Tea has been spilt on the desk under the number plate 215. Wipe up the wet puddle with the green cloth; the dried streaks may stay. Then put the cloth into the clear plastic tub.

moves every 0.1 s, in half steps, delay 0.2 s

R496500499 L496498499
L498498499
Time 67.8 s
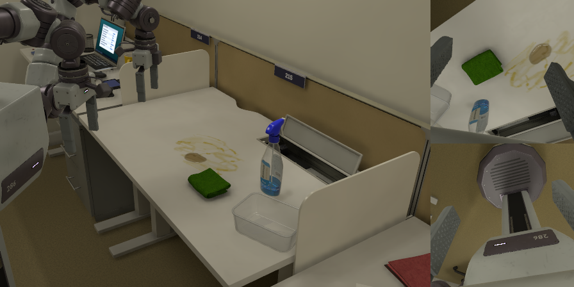C528 R420622493500600500477500403104e384544437 L446632591500600500523500597104e387555612

L499500504499500497500
L498502510497502497500
R498498499 L497504520493504495500
L498506529492506493500
L499510536491508490500e474528535
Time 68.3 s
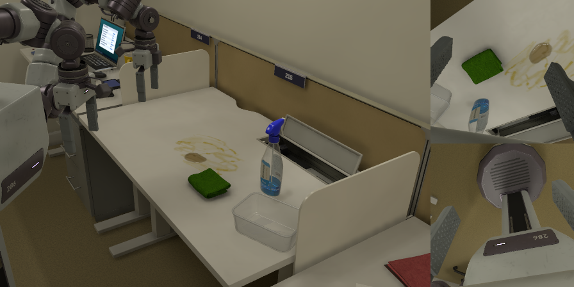C528 R420622493500600500477500403104e384544437 L446633591501600499523501597104e387556614

L500516540487510489500e470536540
L501524543486512486500
L500532545486516486500
L501542543485518484500
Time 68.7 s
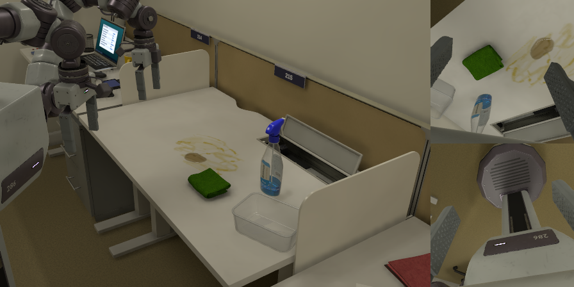C528 R420622493500600500478500403104e384544437 L447635599506599491529506596104e381562621

L505552538485522484500
L508562531486526482500
L513570522486530482500e493594553
L519576507486534480500e504606551
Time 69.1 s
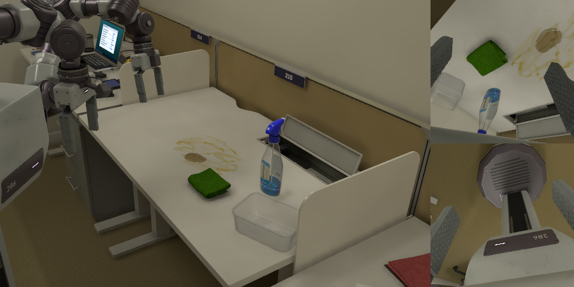C528 R420622493500600500477500403104e384544437 L447644607515596479542513590104e375576632

L526582493489540479500e519604541
L532584478491544478500e529600532
L537582463494548476500e542600524
L542578450498552476500e556590515
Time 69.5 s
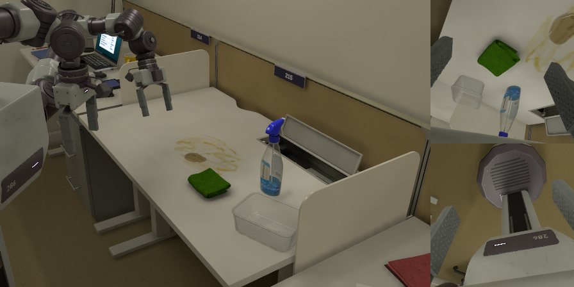C528 R420622493500600500478500403104e384544437 L452659610521591464564515575104e375596642

L548572441501556475500e568582506
L551564434505558474500e575570498
L551554427509560471500e583556491
L549544427512558473500
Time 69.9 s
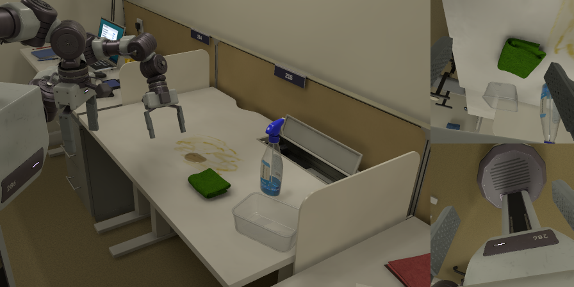C528 R420622493500600500477500403104e384544437 L461676601521586454588504547104e386614646

L550530429515558471500
Re503498503 L548526435519558471500e583514472
L547516443521556472500e576498469
L549506450525558469500e573484465
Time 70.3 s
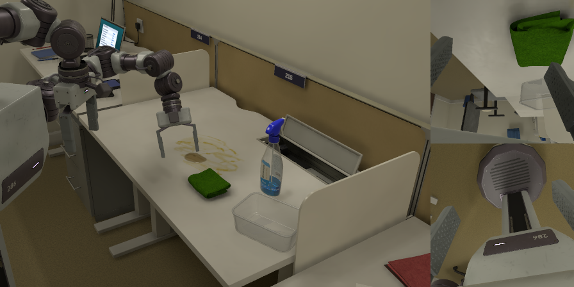C528 R420622493500600500477500403104e384544437 L471686586517586452598484506104e403624642

L544502457526554471500e567478463
L539496470524546475500e555474467
L536492477523540479500e547470471
L532490484522536481500e540470472
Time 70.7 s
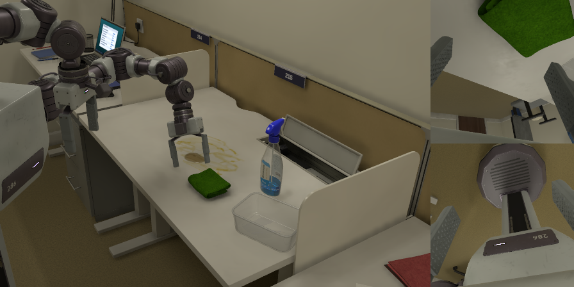C528 R420622493500600500477500403104e384544437 L482688575517590460586467461104e420620634

L527488491522530482500e533470474
L521486495518524486500e525474479
L518488498514518490500e522480481
L511490498511512493500e516486487
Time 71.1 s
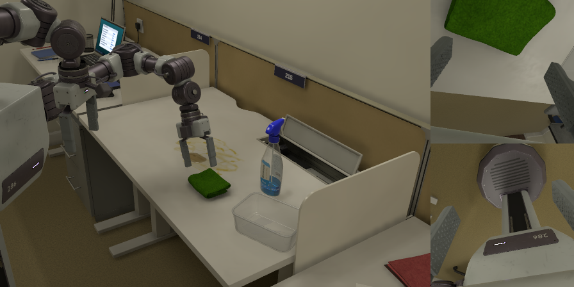C528 R420622493500600500477500403104e383544437 L488687573520593469571464439104e425616630

L505494498506508496500e510490491
hold
hold
hold
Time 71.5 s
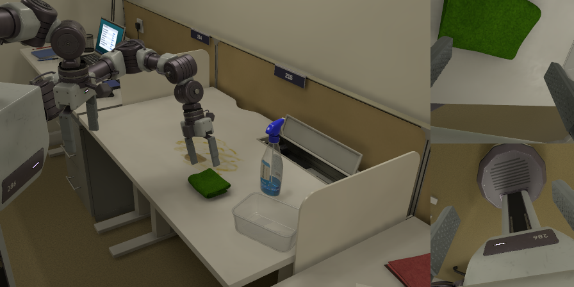C528 R420622493500600500477500403104e384544437 L491685573522594474562466429104e428612628

L498498499
hold
L504506500507502503484
L513522500517508511500
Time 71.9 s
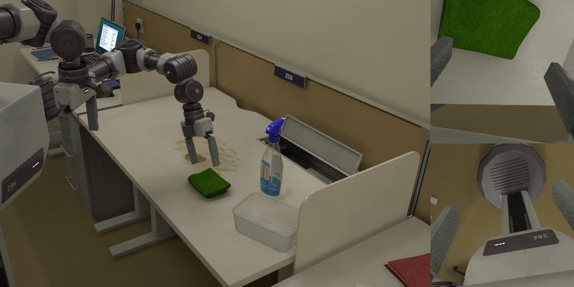C528 R420622493500600500478500403104e384544437 L491685573522594474562466429104e428612628

L519542501523514517500
L516558502527516519500
L507562505527514519500
L497558507529514519500
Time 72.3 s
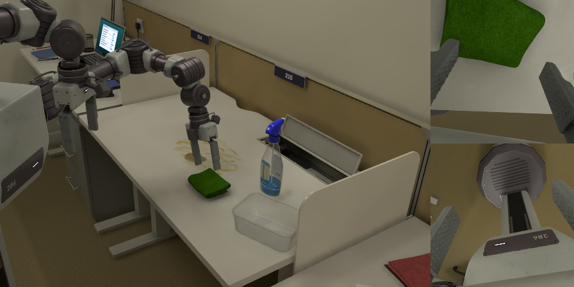C528 R420622493500600500477500403104e384544437 L494690573515597482560477423088e436611621

L492546510522512515500
L493536506
L494524504
L495512502
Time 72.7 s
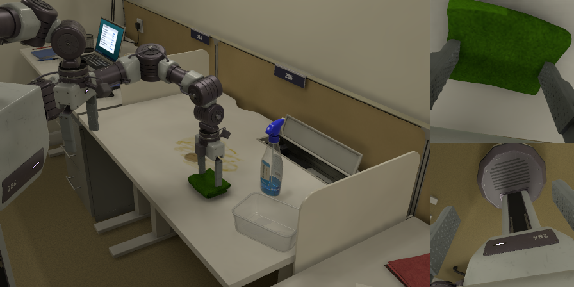C528 R420622493500600500477500403104e384544437 L495702574501600499553499415088e447612607

L497506501
hold
L498504499
hold
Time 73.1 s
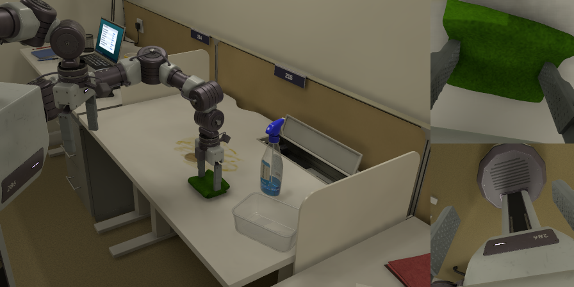C528 R420622493500600500477500403104e384544437 L494705575500600500553500415088e448614607

hold
hold
L496508499502500501490
L496512499502500501490
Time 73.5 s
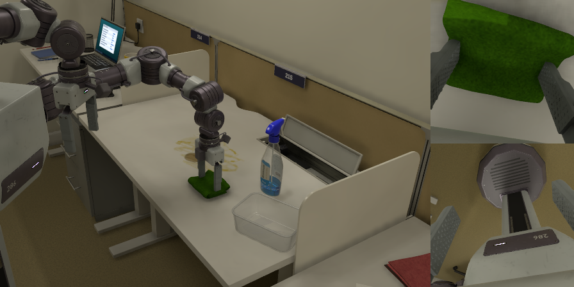C528 R420622493500600500477500403104e384544437 L494705575500600500553500415088e448614607

L497514501500500500490e505500491
L497514501500500500490e505502493
L496514500500500500490
L496516500501500503490
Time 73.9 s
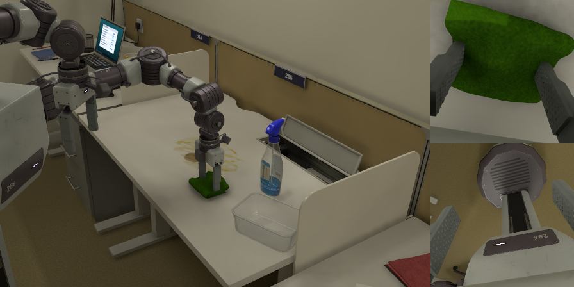C528 R420622493500600500477500403104e384544437 L494706575501600500553500415078e448614607

L495514502501500503490
L496516500502500501490
L495514502500500500490
L495512502501498503490
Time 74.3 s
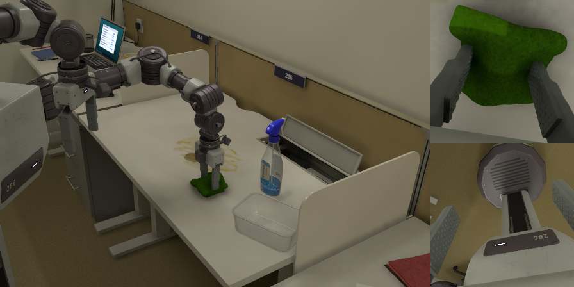C528 R420622493500600500477500403104e384544437 L494707575500600500552500415058e448614606

L495512502501498503490
L496510500502500501490
L496510500500500500490
L497508503500500500490
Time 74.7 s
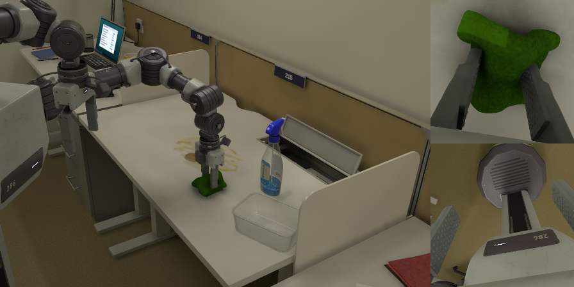C528 R420622493500600500477500403104e384544437 L494708575500600500553500415041e449614606

L497508503501500503490
L495508502501500503490
L496508500502500501490
L496508500500500500490
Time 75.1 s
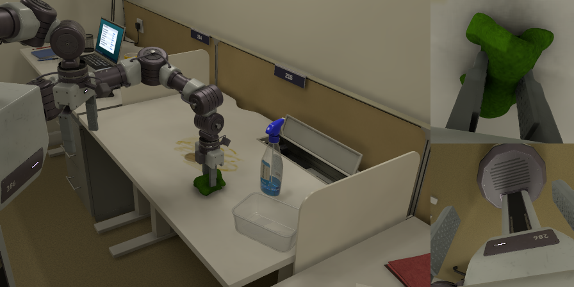C528 R420622493500600500477500403104e384544437 L494708575501600500553500415027e448614606

hold
L497508501500500500490
L497508501500500500490
L497508503
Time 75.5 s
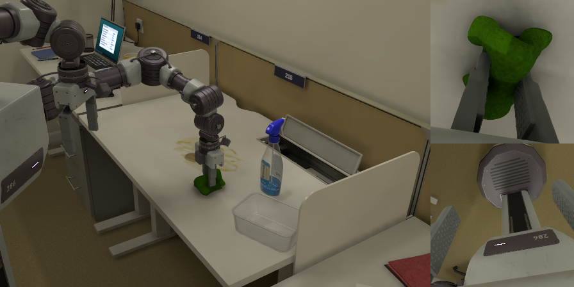C528 R420622493500600500477500403104e384544437 L494708575500600500552500415024e448614606

L495508519
L493508542
L489508569
L487508585
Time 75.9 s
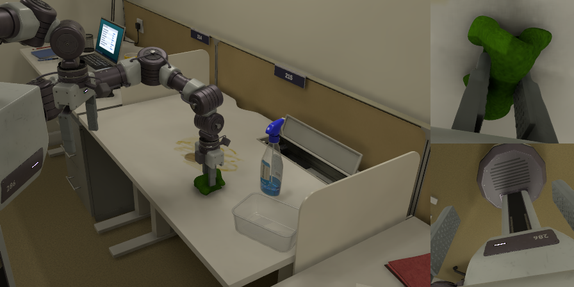C528 R420622493500600500477500403104e384544437 L494708576501600500552499415023e448614607

L484508592
L484508594
L486506595
L486506595
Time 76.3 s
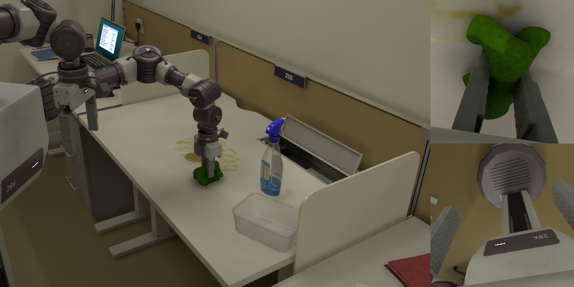C528 R420622493500600500477500403104e384544437 L493708590501600499552499415023e442615615

L486508595e480502520
L486506595
L486506589502500501500
L485508586
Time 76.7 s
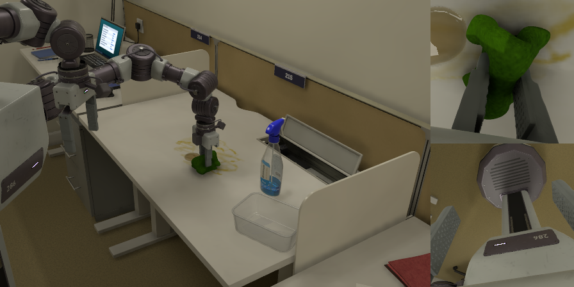C528 R420622493500600500478500403104e384544437 L491708611500600499552499415023e435615623

L480506576
L468506567
L449506556
L431506540
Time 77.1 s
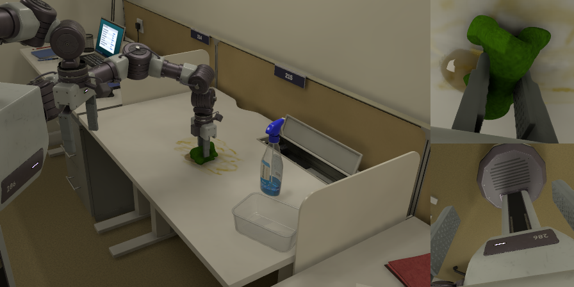C528 R420622493500600500477500403104e384544437 L489708625500600499552499415023e432616625

L425506517
L433506492501500503500
L451506466
L473506447
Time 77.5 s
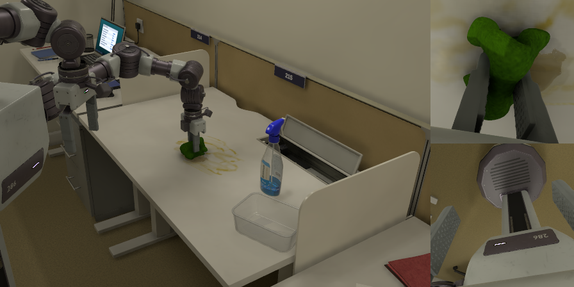C528 R420622493500600500478500403104e384544437 L478708633501600500552499415023e421618634

L502506437
L529506434
L552506442e562482459
L565506458e567482453
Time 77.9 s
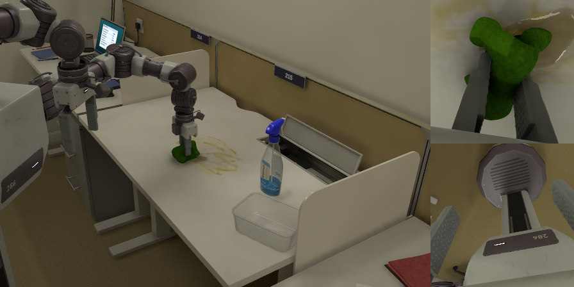C528 R420622493500600500478500403104e384544437 L473708623500600501553501415023e420618634

L568506483
L561506508
L539506534
L511506551
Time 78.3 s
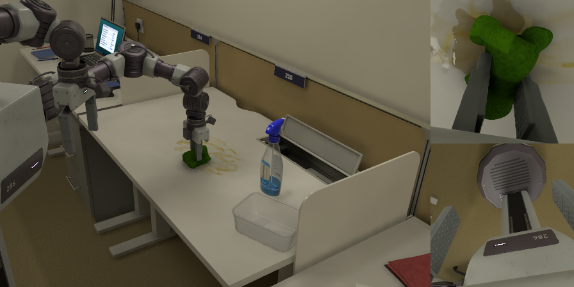C528 R420622492500600500477500403104e384544437 L484708617499600501552501415023e430615627

L483506558
R496498500 L461506552
L451506535
L448506519
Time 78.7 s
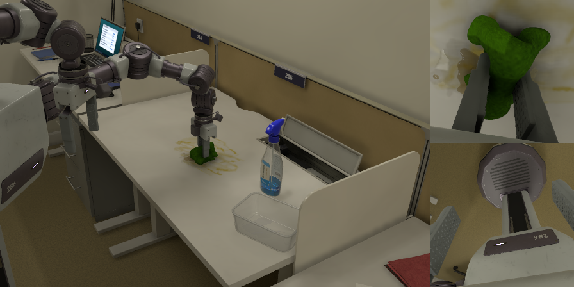C528 R420622493500600500477500403104e384544437 L488708624500600500552500415023e432616626

L452506503
R499500497 L458506493
L468506482
L479506475
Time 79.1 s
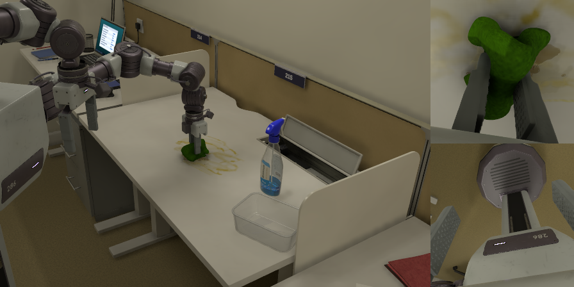C528 R420622493500600500478500403104e383544437 L480708629501600500552500415023e423617632

L489506479
hold
hold
L495506496
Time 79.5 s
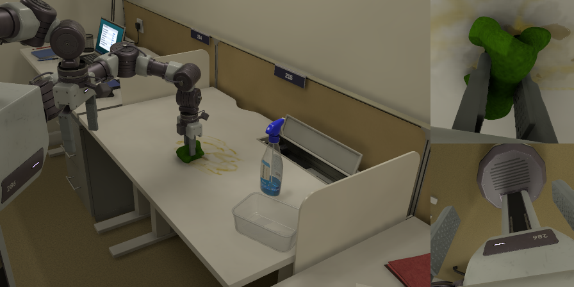C528 R420622493500600500478500403104e384544437 L476708626500600501553501415023e421618634

hold
L515504489
L549504472
L571504458
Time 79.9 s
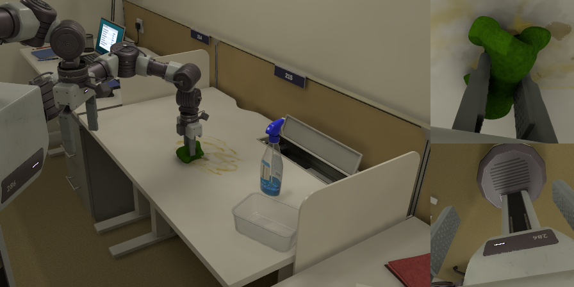C528 R420622493500600500477500403104e384544437 L476708626500600501553501415023e421618634

L571504458
L556504470
L544504486
L531504503
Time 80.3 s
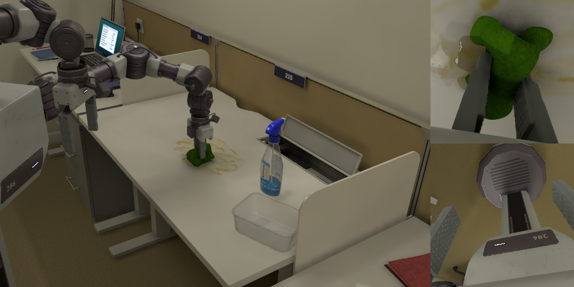C528 R420622492500600500477500403104e384544437 L487708620499600501553501415023e432616625

L524502515
L516504525
L506504530
L492504531
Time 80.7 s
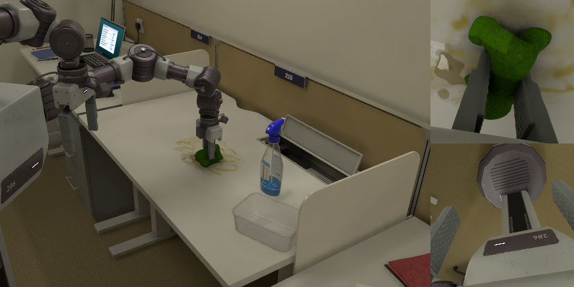C528 R420622493500600500477500403104e384544437 L494708619499600500552500415023e438616620

L479504528
L470504518
L463502507
L463502495
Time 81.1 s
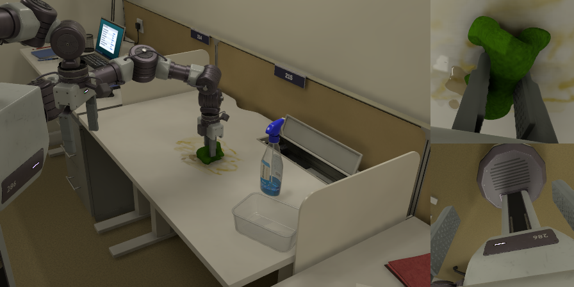C528 R420622493500600500477500403104e384544437 L494708624500600500552500415023e437616620

L468504482
L478504473
L491502467
L504502467
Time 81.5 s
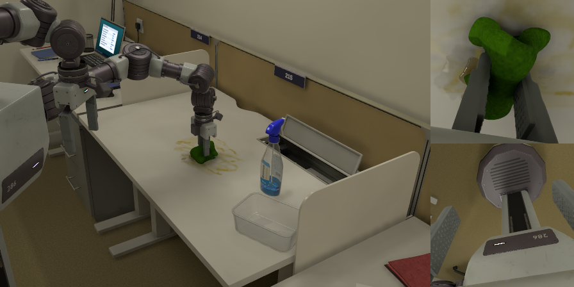C528 R420622493500600500478500403104e384544437 L489708625501600501553500415023e432616626

L515504471
L518504481
L510502495
L501502509
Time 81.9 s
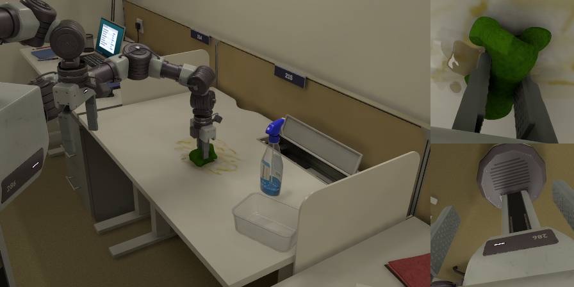C528 R420622493500600500478500403104e384544437 L489708619500600501553501415023e433616624

L492504522
L479504533
L464504540
L455504539
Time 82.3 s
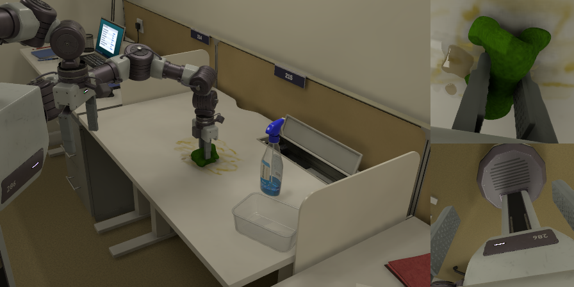C528 R420622492500600500477500403104e384544437 L490708620500600500552500415023e434616624

L456504531
L457502524
L454504519
L452504510
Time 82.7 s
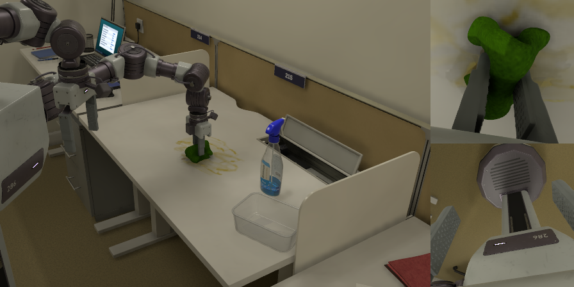C528 R420622493500600500478500403104e384544437 L484708627501600500552500415023e427617630

L452504492
L461502473
L480502452
L510504440
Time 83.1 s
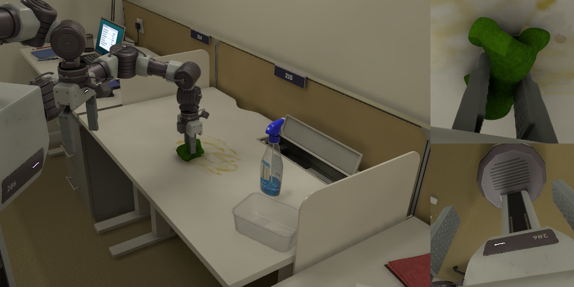C528 R420622493500600500478500403104e384544437 L475708629501600501553500415023e419619635

L540504438
L563502451
R500500500 L571504476
L566504501
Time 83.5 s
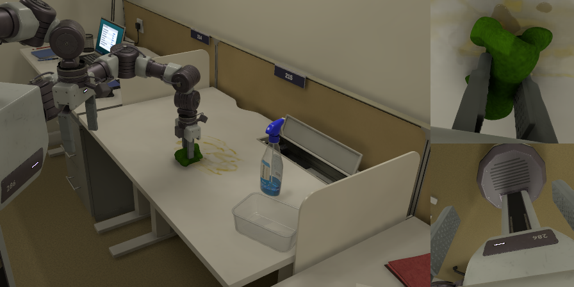C528 R420622493500600500478500403104e384544437 L476708619500600501553501415023e423618632

L551504528
L527504548
L499504564
L470502568
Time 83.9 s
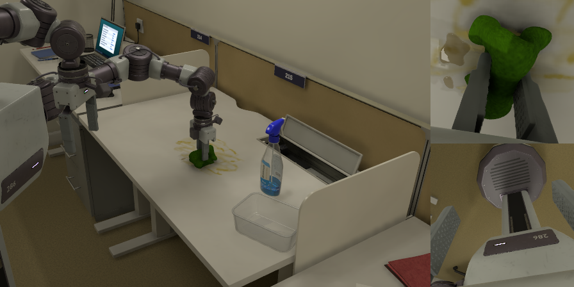C528 R420622493500600500477500403104e384544437 L489708618499600500552500415023e434617624

L444502562
R496498499 L427504545
L421504524
L429504497
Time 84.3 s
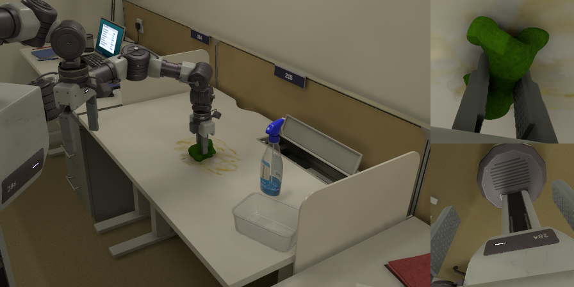C528 R420622493500600500477500403104e384544437 L484708631500600500552500415023e425618631

R499500497 L443502470
L462502464
L479502477
hold
